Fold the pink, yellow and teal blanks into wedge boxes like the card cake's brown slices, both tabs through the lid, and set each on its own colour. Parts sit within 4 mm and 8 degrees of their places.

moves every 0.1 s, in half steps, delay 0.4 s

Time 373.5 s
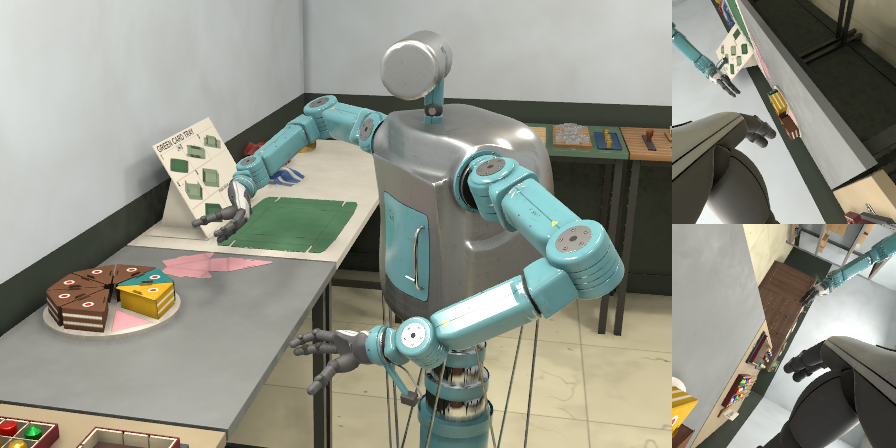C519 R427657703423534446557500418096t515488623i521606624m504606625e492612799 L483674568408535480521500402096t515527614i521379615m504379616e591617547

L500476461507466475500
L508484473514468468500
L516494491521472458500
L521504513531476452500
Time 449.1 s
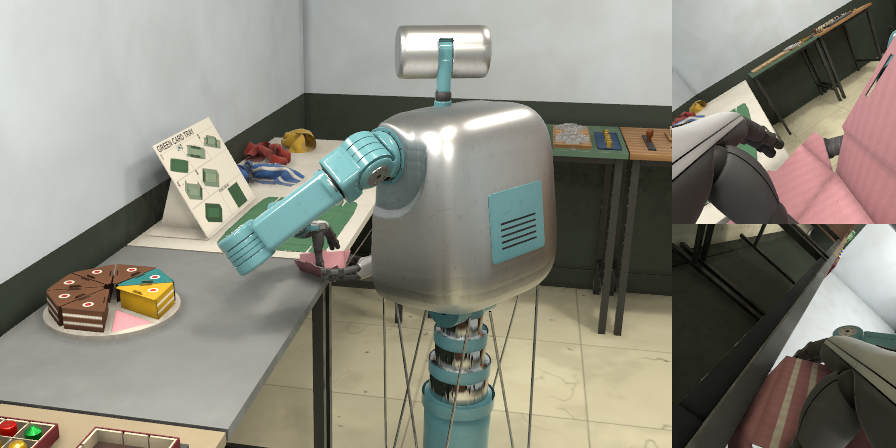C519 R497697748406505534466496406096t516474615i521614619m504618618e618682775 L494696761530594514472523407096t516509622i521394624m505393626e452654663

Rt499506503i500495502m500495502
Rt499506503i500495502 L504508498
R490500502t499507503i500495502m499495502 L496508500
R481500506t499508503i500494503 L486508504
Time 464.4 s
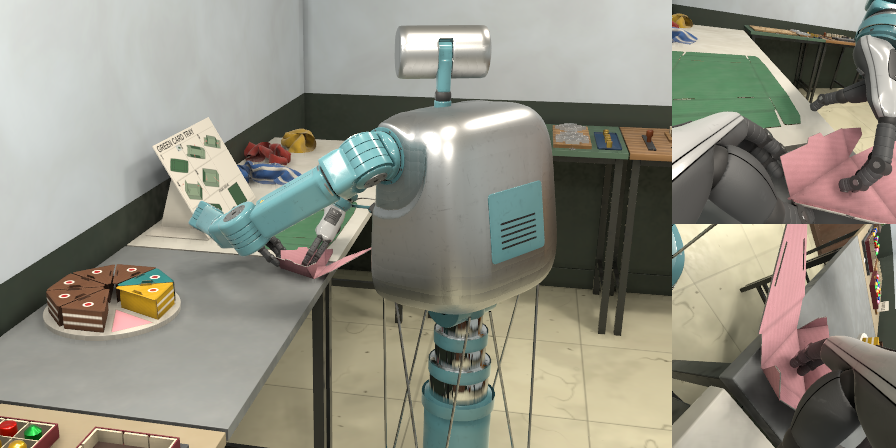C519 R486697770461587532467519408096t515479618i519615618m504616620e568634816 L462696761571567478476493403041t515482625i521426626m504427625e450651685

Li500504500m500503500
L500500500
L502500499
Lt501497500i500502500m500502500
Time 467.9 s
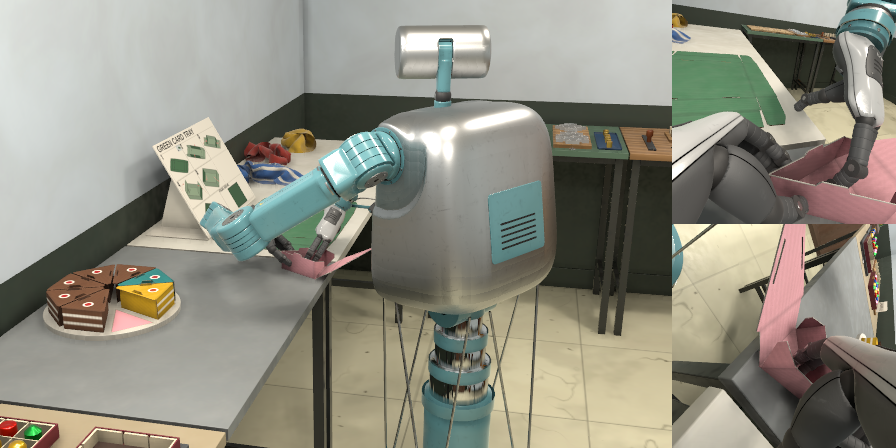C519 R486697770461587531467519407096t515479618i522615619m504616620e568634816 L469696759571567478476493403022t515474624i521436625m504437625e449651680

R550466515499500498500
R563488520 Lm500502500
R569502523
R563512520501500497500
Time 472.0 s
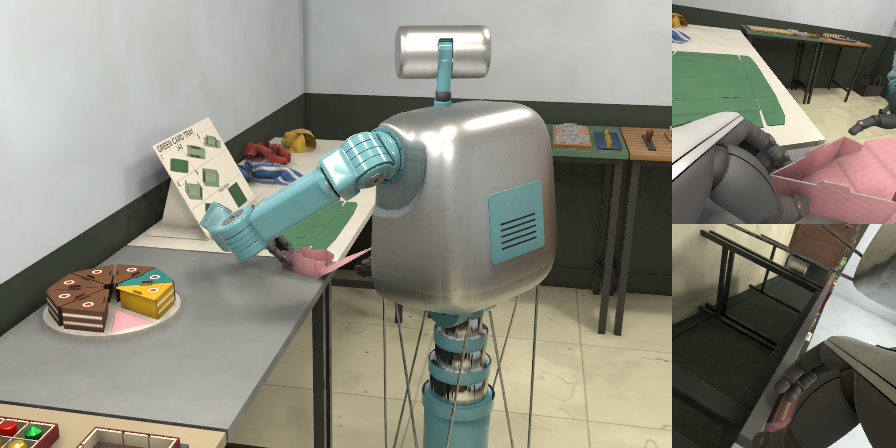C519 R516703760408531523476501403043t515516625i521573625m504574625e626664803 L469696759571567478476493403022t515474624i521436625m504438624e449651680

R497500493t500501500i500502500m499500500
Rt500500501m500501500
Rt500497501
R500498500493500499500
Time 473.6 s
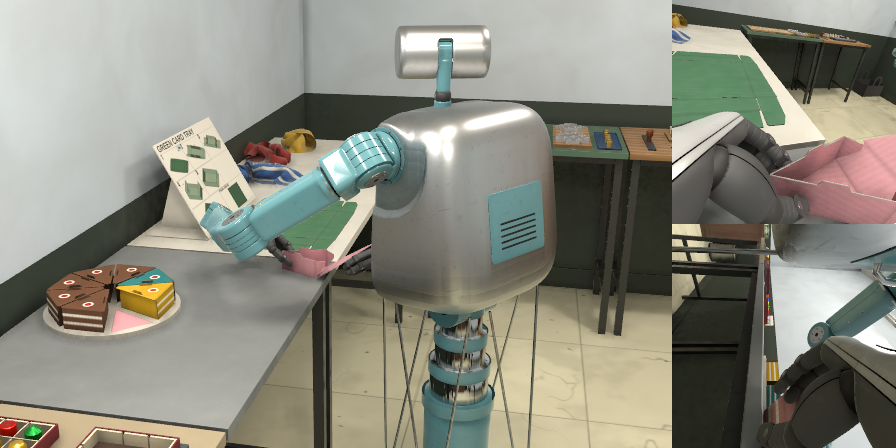C519 R509698744416553506467458415034t515523624i521571625m504571625e618671799 L469696759571567478476493403022t515474624i521436625m504438624e449652680

R493484503456512484500
R489484505456514484500
R480482509460514483500
R468482512469510483500 Lt499494499
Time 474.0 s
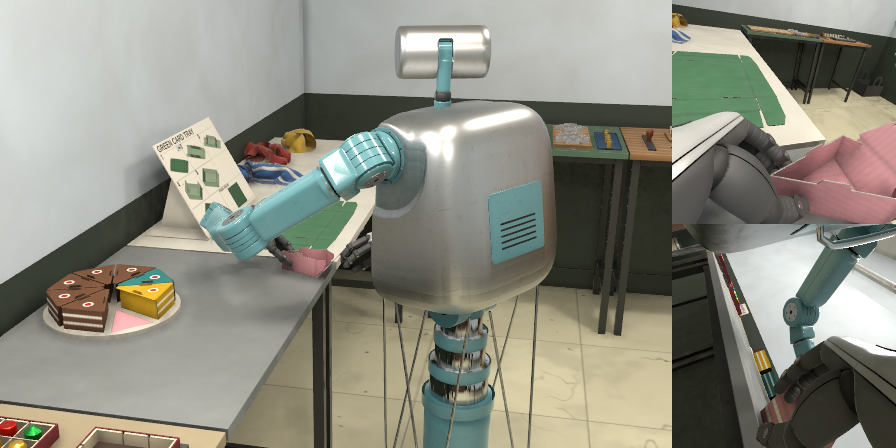C519 R508695745424565492451436440034t515523624i521571625m504571625e619672796 L469696759571567478476493403022t515474624i521436625m504439624e449651680

R456486515485504487500 Lt498493499i500505499m501503499
R453490516498502490500 Lt498492498i500506498
R453492516503502492500m499501501 Lt499491498i500507498m500504499
R454492515503500492500 Lt499492498i500506498m500503499
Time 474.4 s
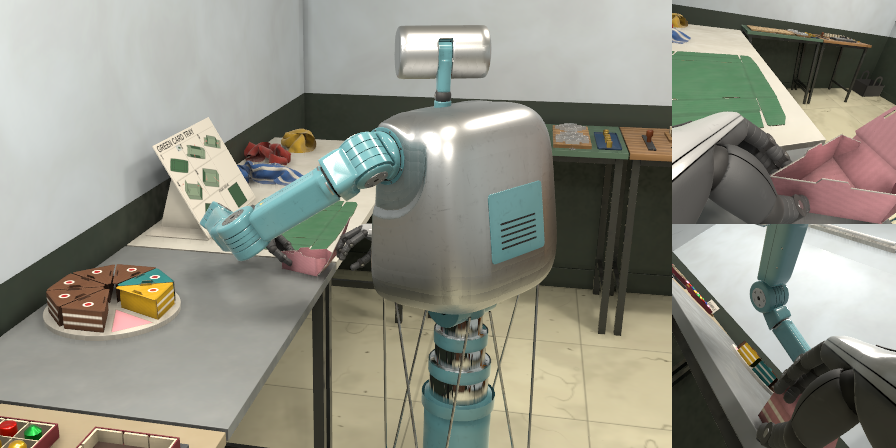C519 R507692745431569479440429464034t515523624i521571625m504571625e619674793 L469696759571567478476493403021t516474624i521436625m504439624e449651680

R458492514503500492500 Lt500493499i500504499
R467494510 Lm500502499
R479498507
R489500505m500502500 Lt501492498
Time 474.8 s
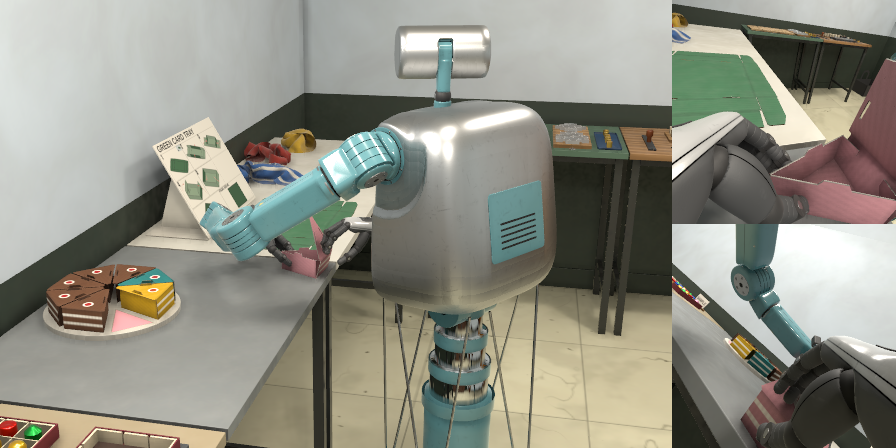C519 R497689748437574475431433473034t515523624i521571625m504571625e609674795 L469696759571567478476493403021t515474624i521437625m505439624e449651680

R493502503 Lt501491498i500505499m500503499
Lt501492498i500504499
R498500501 Lt501493499m500502500
hold
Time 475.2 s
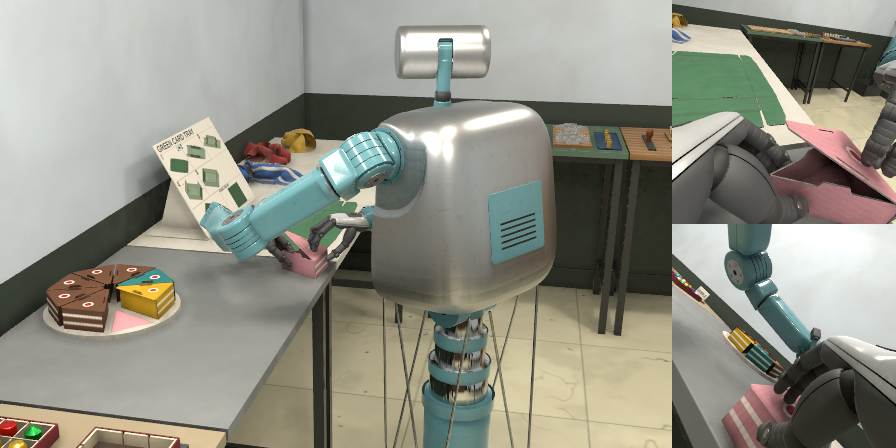C519 R490688750440576476429435472034t515523624i521571625m504571625e601673798 L469696759571567478476493403021t514474624i521437625m504439624e449651680

hold
Rm500500501
R497500499501500497500
R493500499501502497500
R491500500502502495500
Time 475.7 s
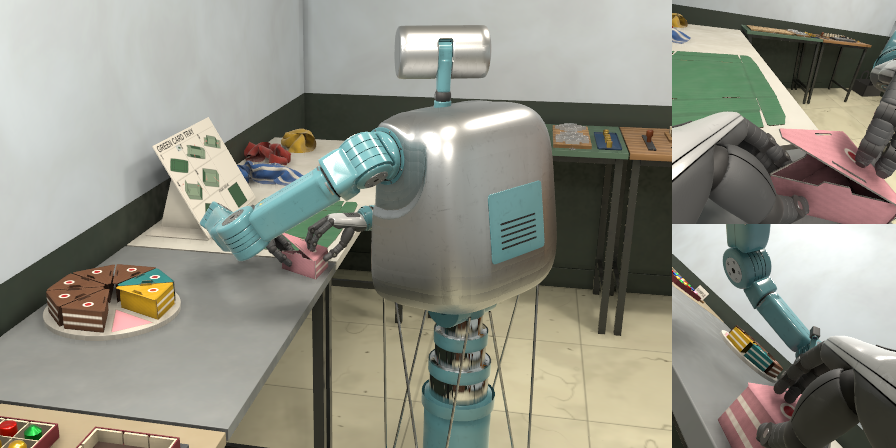C519 R489688750440576476429435472034t515523624i521571625m504572625e600673798 L469696759571567478476493403021t514474624i521437625m504439625e449651680

R492502501503502492500
R492500501504500489500
R493502499505500487500 Lt501491498i500505499m500503499
R493502499506500484500t498501500m500500499 Lt501490497
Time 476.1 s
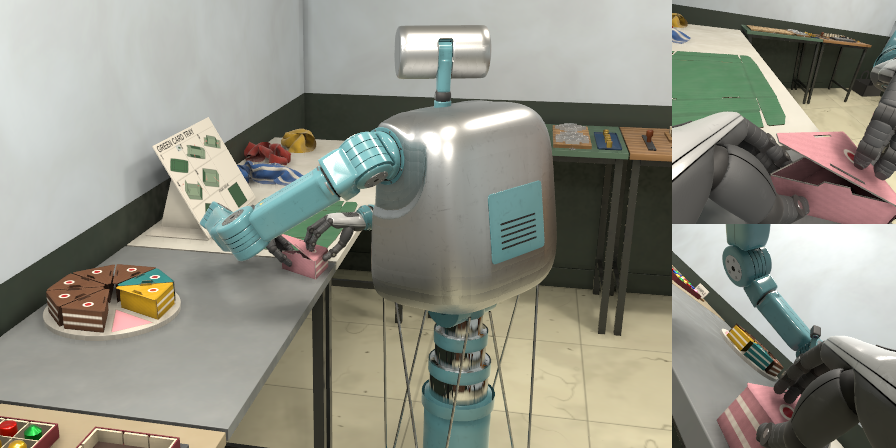C519 R488688750441577477428436472034t515522624i521571625m504572626e600673797 L469696759571567478476493403021t514474625i521437625m504439625e449651680

R493502499507500482500 Li500506498m500504498
R492504497508500479500
R495504498508500479500t497502500
R495504498506500480500
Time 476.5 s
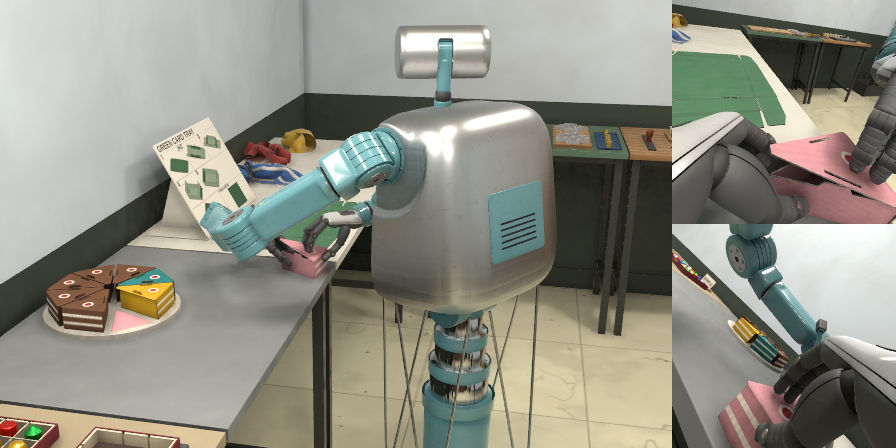C519 R487688750448583480423444471035t517522624i521571625m504572626e596672797 L469696759571567478476493403021t514474624i521437625m504439625e449651680

R495506498507500482500m500499500
R497508499506500484500m500499501
Rt497503499
R500510500t497504499
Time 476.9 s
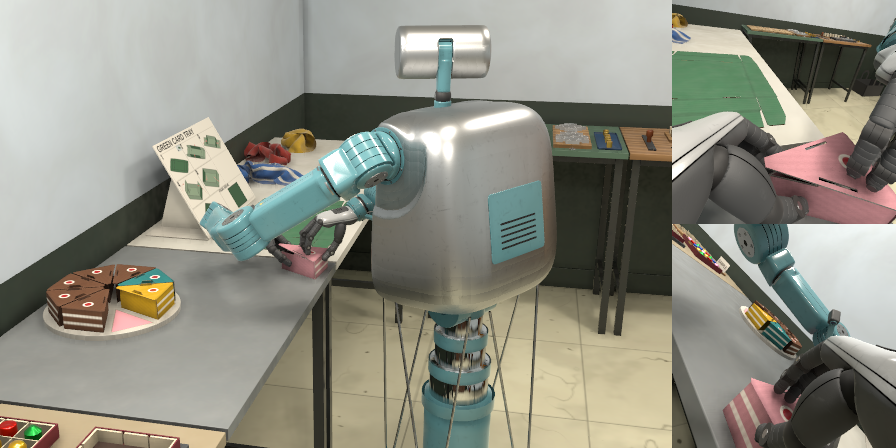C519 R487688750458590484416455468035t516521625i521571625m504572625e589670798 L469696759571567478476493403021t514474624i521437625m504440624e449651680

Rm500500502
hold
R501510502498500501500t498504499 Lt501494499i500503499m500502499
R502510504495500509500t498505499m501500502 Lt500499500i500501500m500501500
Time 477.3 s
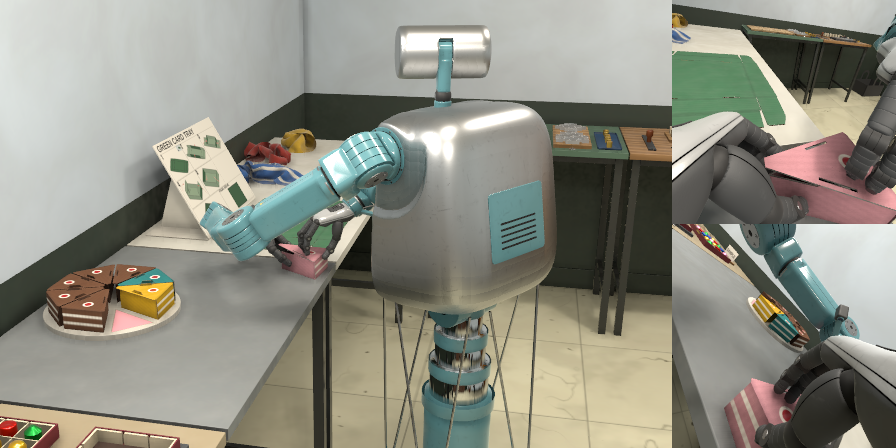C519 R486688750466593488413464467036t515521625i521571625m504571624e584669799 L469696759571567478476493403021t514474624i521437625m504439624e449651680

R502508504493500514500 Lt500501500i500499500m500499500
R500506504495500513500 Lt500501500i500499500m500499500
R499506503496500511500
hold
R496504502
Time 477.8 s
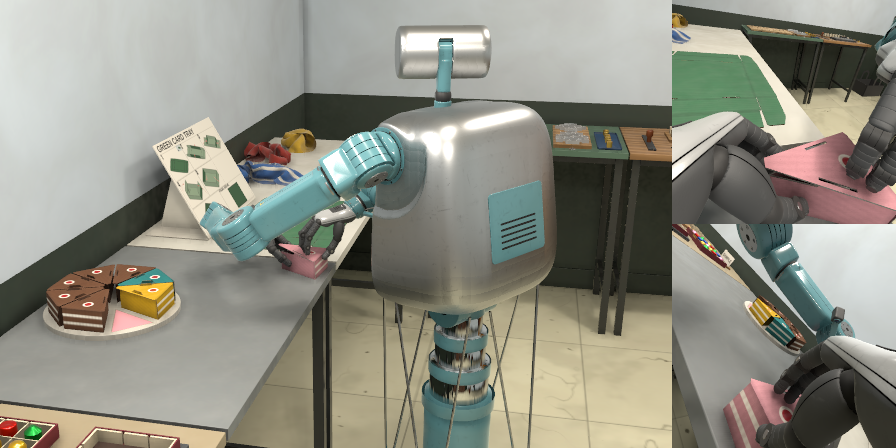C519 R486688750461591486415459468035t515522624i521571625m504571625e587670799 L469696759571567478476493403022t514475624i521436625m504439624e449651680

R496504502501498497500
R496504500501498493500
R496504500504500489500m499499499 Lt502498500
R495506498507500486500
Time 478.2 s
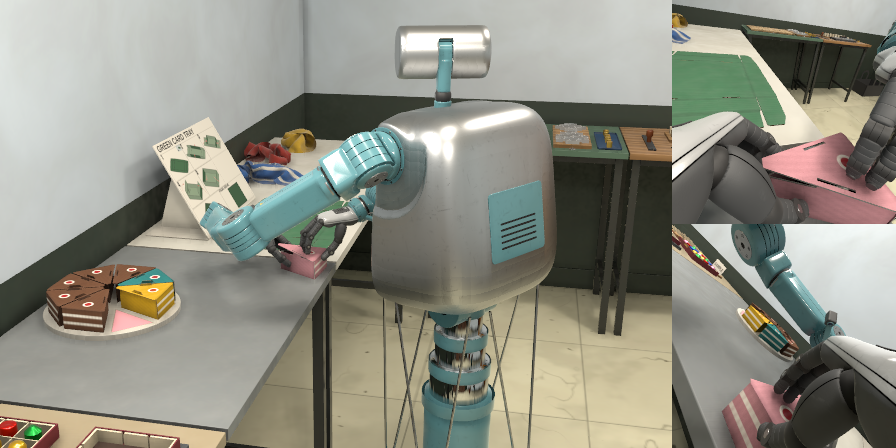C519 R486688750456588483417453469034t515523624i521571625m505572626e591671798 L469696759571567478476493403025t513476624i521435625m504438624e449651680

R495508498506500484500
R497508499504500485500
R498510501
hold
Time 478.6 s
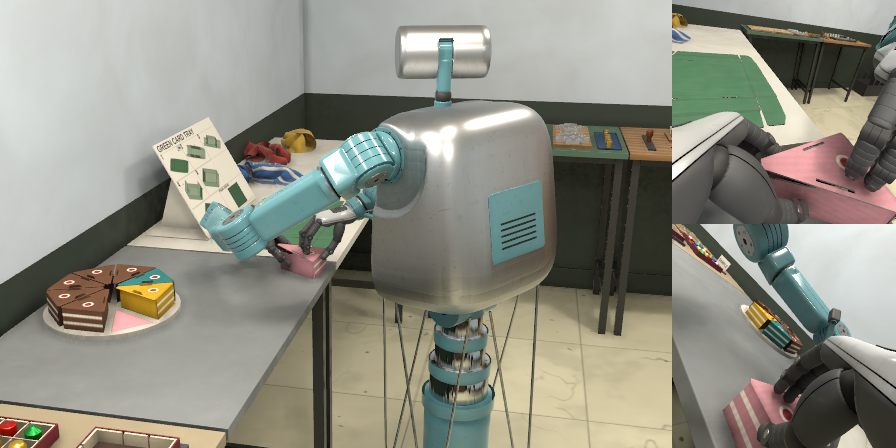C519 R486688750461591485415458468034t515523624i521571625m504572626e588670798 L469696758571567478476493403025t513476624i521435625m504438624e449651680

Lt503498500i500501500
hold
R501510502499500503500 Lt503499500i500499500m500498500
R505508502494500516500m501500501 Lt503500499
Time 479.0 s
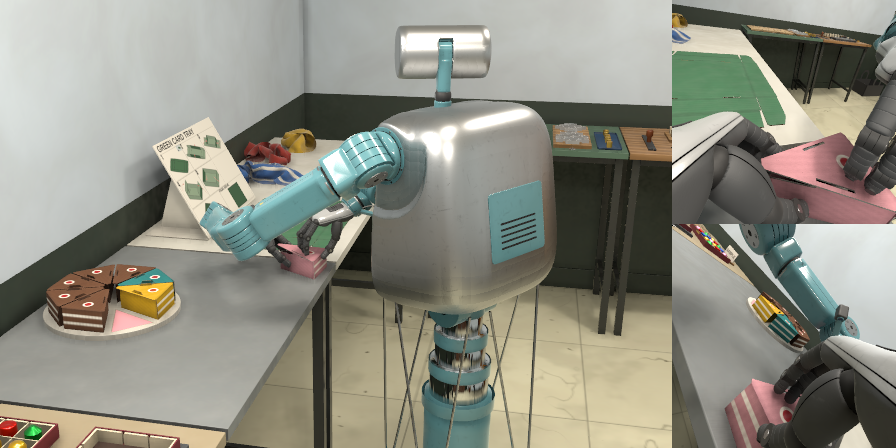C519 R486688750466593487413464467035t514522624i521571625m504571625e584669799 L469696758571567478476493403025t513476624i521435625m504438624e449651680

R508506503488500527500t499504499
R510504502486500534500t499503500m501499501 Li500499499
R510500502489500531500t500502500
R507500501492500521500t500501500
R501502502496500511500 Lt502500501i500498501m500498501
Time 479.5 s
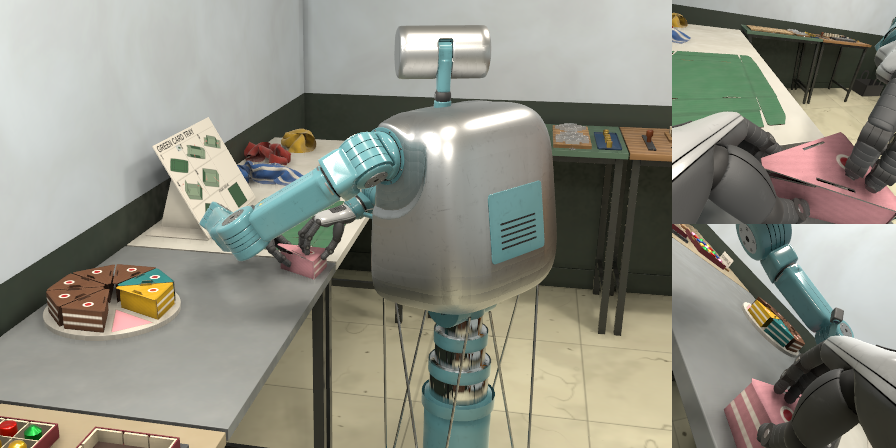C519 R486688750459590485416456468034t514523624i521571625m504572625e587670798 L469696758571567478476493403027t514477624i521434625m504436624e449651680

R496502502498500505500 Lt501497500i500501500m501500500
R493500503t500499500m499500499 Lt500495500i500502500
R491502504 Li500504499m500502499
R490502502 Lt500495500
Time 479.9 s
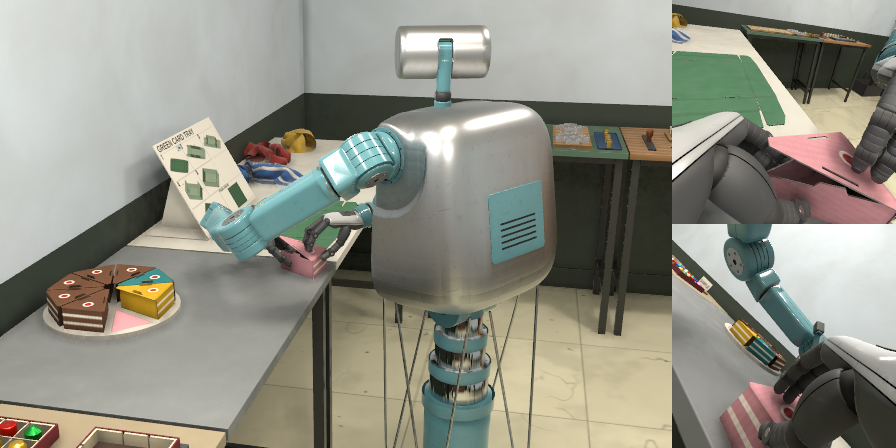C519 R487688750443579478426439472032t514524624i521571625m505571626e597673797 L469696759571567478476493403028t515477623i521433624m504436624e449652680

R490502502501500497500 Lm500503500
R490502502502500495500t498501500 Lt502496500i500502500
R488504503502500495500 Lt502498500i500501500m500501500
R490504502
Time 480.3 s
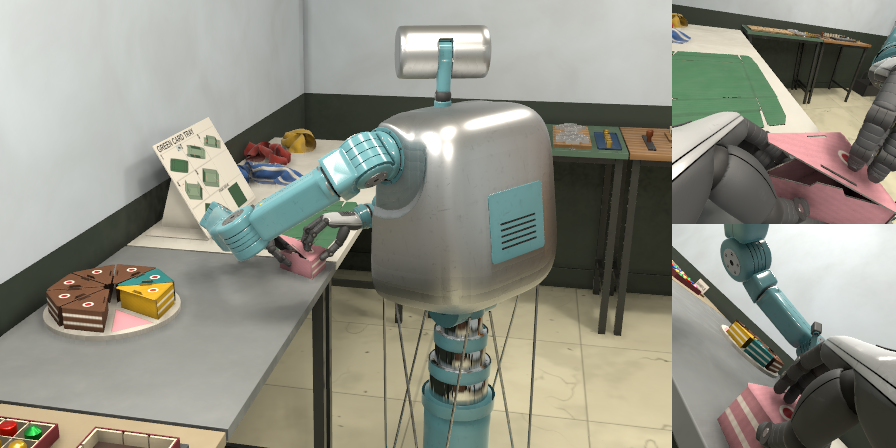C519 R486688751442578478427438472034t516523624i521571625m504571625e597673797 L469696759571567478476493403027t514476624i521433625m504435625e449651680

R493504503502500499500t496503500 Lt502499500i500500501
Rt495504500
Lt502500500
Rt494504499 Li500500499
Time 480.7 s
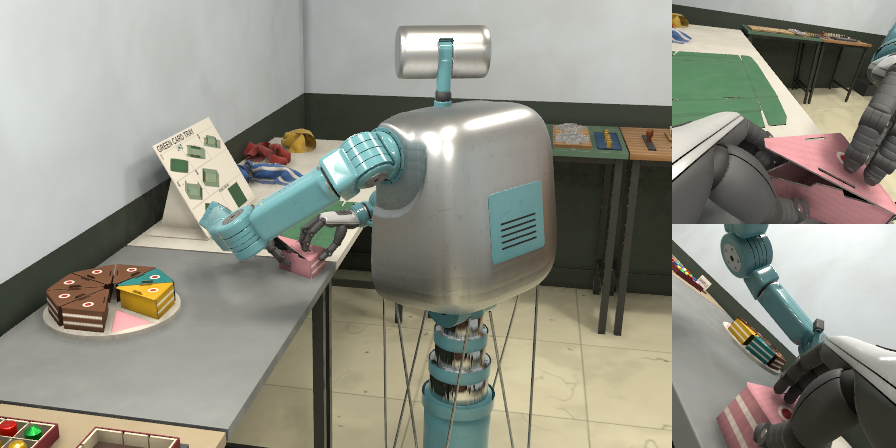C519 R485688751445581479425441472036t518520625i521571625m504571625e595673797 L469696759570568478477493403027t514476624i521433625m504435625e449651680

R494504502501500497500t494504499 Lm501500500
R494504501503500492500t493504499
R494504501504500489500t494504499 Lt502499500
R493504499506498489500t494504499 Lt503498500i500501500m500501500
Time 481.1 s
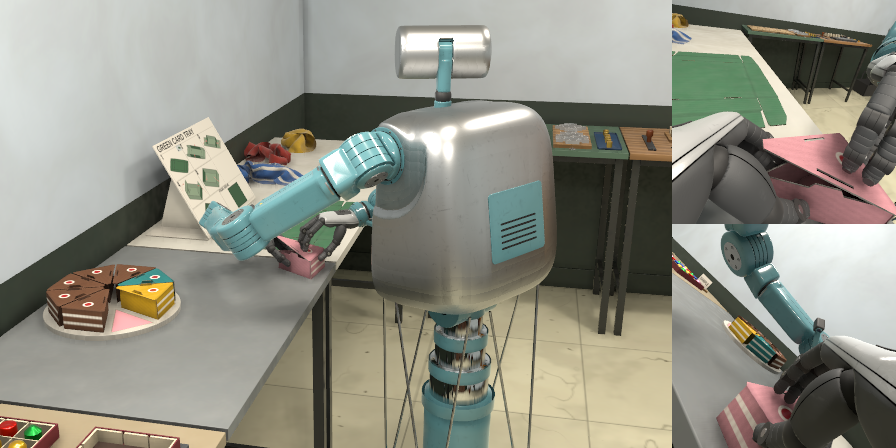C519 R485688751445581479424441472036t518521625i521571625m504571625e594672797 L469696759570567478476493403029t514477624i521432626m504435625e449651680

R494504501506498489500 Lt503496500i500502500m500502500
R494504501505500487500t495504499m501500500 Lt503495500
R492504501507500486500
R491504500507500486500 Lt503496500
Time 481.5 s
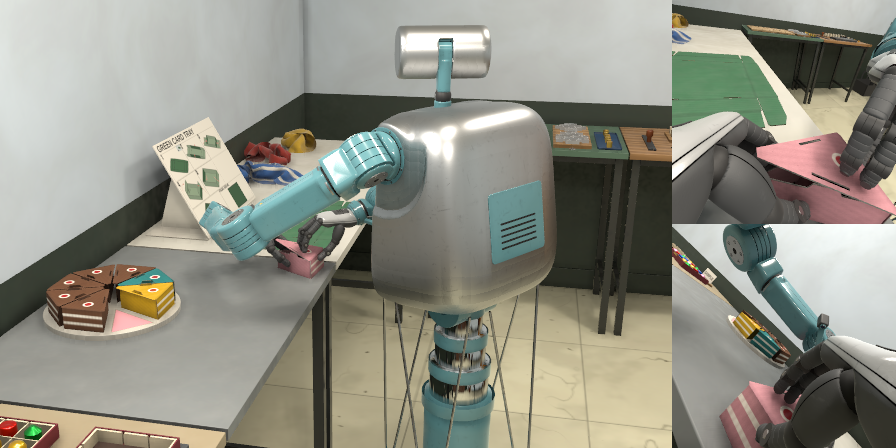C519 R484688751450585480421447471035t515522624i521571625m504571625e592672797 L469696759570567478476493403030t513478624i521432625m504434625e449651680

R492504501506500484500 Lt503497500i500501500
R494504501506500484500 Lt503498500m500501500
R494504501505500487500t496505500
Rm499500501 Lt502498500i500501500
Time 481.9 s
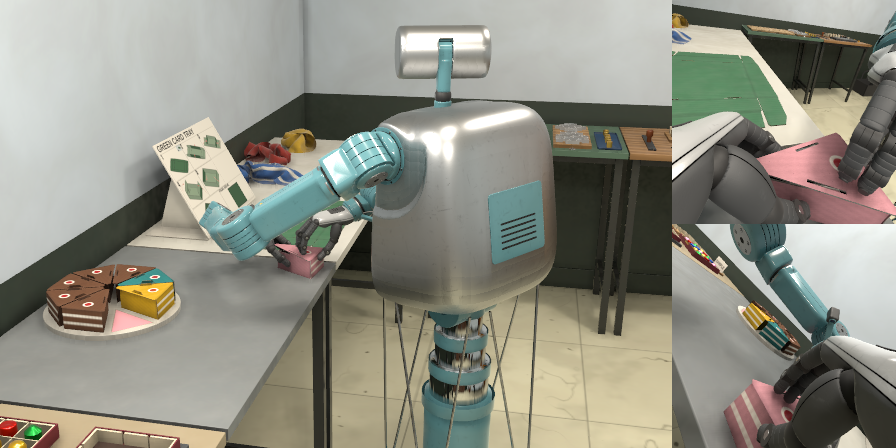C519 R484689751458589484417455468035t514522624i521571625m504571625e587670798 L469696759570567478476493403030t514478624i521432625m504434625e449651680

Rt497505500 Li500501500
Lt502499500i499500500
Li500500499
R503500501t497501499i500504500m500506500 Lt501499500i501500500
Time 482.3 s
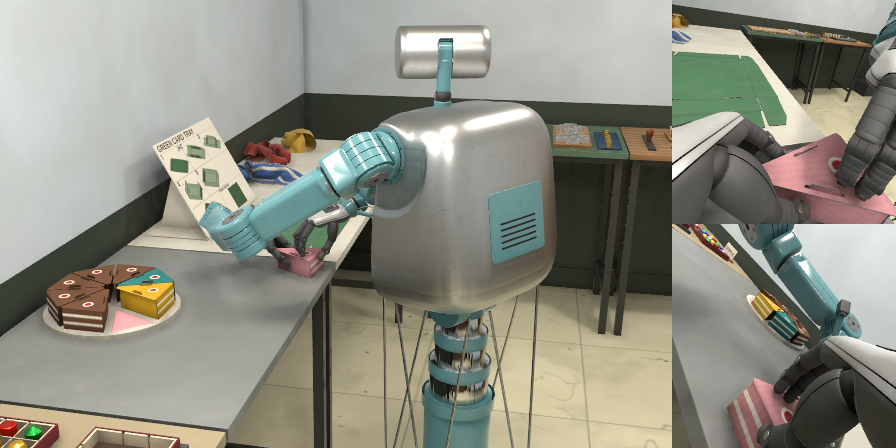C519 R483689750467594487412465467035t514521624i521571625m505571625e582668799 L469696759570567478476493403030t514478625i521432625m504434625e449651680

R512494497t498494499i500510500m500513500 Lt500499500i501500500m500501500
R529480496t498486499i500515500m500518499 L506502498502500506500t500501500i500499501m500499500
R556462498t499478499i500517500m500517499 L507500497507502517500t500502500i500498500m500498500
R575452507503498501500t502478500i500517500m500516500e549486533 L507496497509502526500t500503500i500498500m500497500
R582452519505498502500t504483500i500516500m500516500 L509494496511502530500t500504500i500496500m500494500
